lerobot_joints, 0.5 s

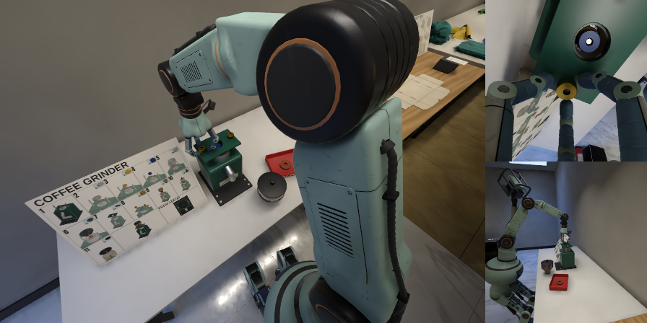R joints -20 18 90 -4 62 -168, 468 163 995, 0 0 -100, -99 -17 0, 34, tips 0 -25 147, 22 13 146, -21 13 146. Torso joints 213. Base. Head -22 53. Camera 44 182 1452, 55 -22 -80, -37 -93 0
{"j1.pos": -19.5, "j2.pos": 17.6, "j3.pos": 90.3, "j4.pos": -4.1, "j5.pos": 62.4, "j6.pos": -168.4, "grip.pos": 24, "thumb_x.pos": 0.0, "thumb_y.pos": -25.3, "thumb_z.pos": 147.0, "index_x.pos": 21.8, "index_y.pos": 12.6, "index_z.pos": 146.4, "middle_x.pos": -21.5, "middle_y.pos": 12.9, "middle_z.pos": 146.4, "t1.pos": 213.3, "forward.pos": 0.0, "left.pos": 0.0, "turn_left.pos": 0.0, "pan.pos": -22.0, "tilt.pos": 53.3}

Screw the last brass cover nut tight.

{"j1.pos": -19.5, "j2.pos": 17.6, "j3.pos": 90.3, "j4.pos": -4.2, "j5.pos": 62.4, "j6.pos": -167.9, "grip.pos": 17, "thumb_x.pos": 0.0, "thumb_y.pos": -19.3, "thumb_z.pos": 146.0, "index_x.pos": 17.8, "index_y.pos": 10.6, "index_z.pos": 146.4, "middle_x.pos": -17.5, "middle_y.pos": 9.9, "middle_z.pos": 146.4, "t1.pos": 213.3, "forward.pos": -0.1, "left.pos": -0.1, "turn_left.pos": 0.0, "pan.pos": -22.0, "tilt.pos": 53.3}
